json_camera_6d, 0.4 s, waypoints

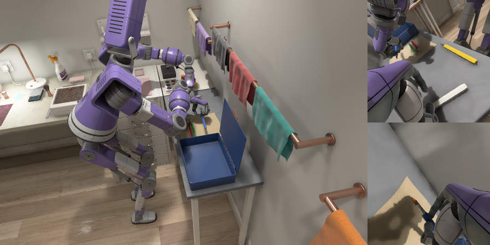R 111 -32 1542, 15 96 25, 99 -16 2, 2, tips 18 34 106, 18 57 108, 7 44 67, -10 41 60. L 31 -189 1756, 6 76 65, -2 -65 76, 12, tips 17 -28 106, 17 -67 108, 6 -43 74, -10 -40 66. Base. Camera 1757, -6 -75 -65
{"right": {"position": [0.111, -0.032, 1.542], "rotation": [-0.058, -0.239, 0.969, 0.987, -0.159, 0.020], "gripper": 0.002, "thumb": [0.018, 0.034, 0.106], "index": [0.018, 0.057, 0.108], "middle": [0.007, 0.044, 0.067], "ring": [-0.010, 0.041, 0.060]}, "left": {"position": [0.031, -0.189, 1.756], "rotation": [-0.998, 0.058, 0.023, -0.021, -0.652, 0.758], "gripper": 0.012, "thumb": [0.017, -0.028, 0.106], "index": [0.017, -0.067, 0.108], "middle": [0.006, -0.043, 0.074], "ring": [-0.010, -0.040, 0.066]}, "base": [0.000, 0.000, 0.000]}

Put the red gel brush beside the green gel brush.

{"right": {"position": [0.068, -0.021, 1.545], "rotation": [-0.057, -0.235, 0.970, 0.988, -0.155, 0.020], "gripper": 0.000, "thumb": [0.018, 0.037, 0.104], "index": [0.019, 0.053, 0.105], "middle": [0.007, 0.044, 0.064], "ring": [-0.010, 0.043, 0.057]}, "left": {"position": [0.032, -0.182, 1.763], "rotation": [-0.998, 0.056, 0.025, -0.017, -0.653, 0.757], "gripper": 0.013, "thumb": [0.017, -0.027, 0.106], "index": [0.017, -0.066, 0.109], "middle": [0.006, -0.043, 0.074], "ring": [-0.010, -0.040, 0.065]}, "base": [0.000, 0.000, 0.000]}
